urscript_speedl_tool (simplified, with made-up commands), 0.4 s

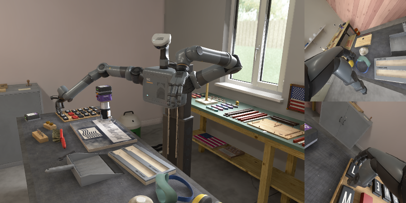R -751 649 2020, -1 100 1, -53 -2 84, 54, tips 17 12 124, 27 82 125, 6 82 124, -13 40 67. L 107 316 1173, 0 100 -1, 33 1 94, 96, tips 17 13 122, 29 -106 123, 6 -107 125, -18 -107 121. Base. Camera 674, 0 27 96, 100 -1 0

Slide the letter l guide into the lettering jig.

right: speedl(in_tool([0.000, 0.000, 0.000, 0.00, 0.00, 0.00]), a=5)
right: rq_move(138)
right: set_thumb([0.002, 0.014, 0.000])
right: set_index([0.000, -0.013, 0.000])
right: set_middle([0.000, -0.012, 0.000])
right: set_ring([0.000, 0.000, 0.000])
left: speedl(in_tool([0.000, 0.000, 0.000, 0.00, 0.00, 0.00]), a=5)
left: rq_move(0)
left: set_thumb([0.000, 0.000, 0.000])
left: set_index([0.000, 0.000, 0.000])
left: set_middle([0.000, 0.000, 0.000])
left: set_ring([0.000, 0.000, 0.000])
set_base([0.000, 0.000, 0.000])
